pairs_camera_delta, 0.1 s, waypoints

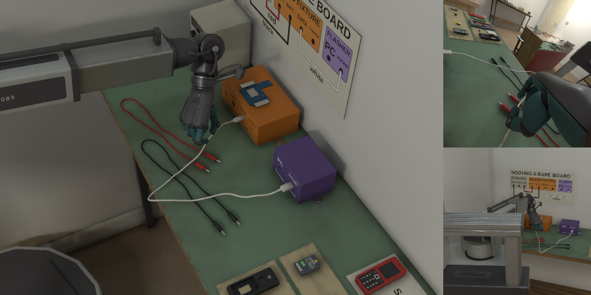R -31 -20 1461, 20 70 69, -44 69 -57, 7, tips 18 29 104, 18 66 105, 6 37 86, -8 31 78, -18 32 70. Camera 1994, -1 -66 -75

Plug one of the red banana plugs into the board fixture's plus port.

position x=-2 y=+17 z=+7 rotation rx=+0.8 ry=+3.1 rz=+6.8 grip=+1 thumb thumb_x=+0 thumb_y=-1 thumb_z=+0 index index_x=+0 index_y=-1 index_z=+0 middle middle_x=+0 middle_y=+0 middle_z=+0 ring ring_x=+0 ring_y=+0 ring_z=+0 little little_x=+1 little_y=+0 little_z=+1
